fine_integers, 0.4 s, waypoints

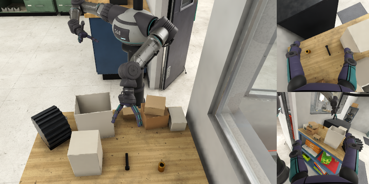R 246 -107 1133, 22 97 -11, 93 -17 33, 83, tips 0 -50 96, 8 49 97, -8 49 97. L 502 393 1094, 52 38 -76, 35 -91 -22, 83, tips 0 50 96, 8 -49 97, -8 -49 97. Camera 825 707 1607, -59 -48 -65, -64 76 2
24579,-10702,113290,-13042,-14598,-15260,8320,0,-4983,9610,760,4899,9687,-760,4899,9687,50169,39298,109376,-26536,-3897,-8667,8320,0,5002,9599,760,-4934,9671,-760,-4934,9671

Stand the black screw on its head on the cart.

24588,-10755,106324,-13042,-14598,-15258,8320,0,-4982,9610,760,4898,9687,-760,4898,9687,50183,39252,102411,-26542,-3902,-8673,8320,0,5004,9598,760,-4936,9670,-760,-4936,9670
